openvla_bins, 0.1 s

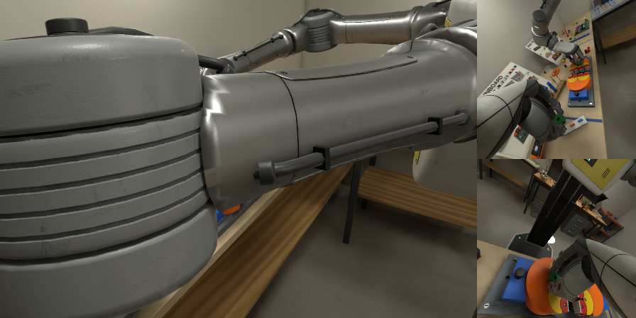R 12 18 975, 1 89 46, 63 35 -69, 16, tips 16 36 134, 26 66 135, 7 68 135, -11 44 69. L -139 54 669, 0 89 45, 6 45 -89, 16, tips 16 -33 133, 26 -65 135, 6 -66 135, -11 -47 60. Base. Camera 533, 0 -89 -45

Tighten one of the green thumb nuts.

127 128 128 128 160 144 1 128 128 128 128 128 128 128 128 128 128 128 127 128 128 128 128 128 128 2 128 128 128 128 128 128 128 128 128 128 128 128 128 128 128
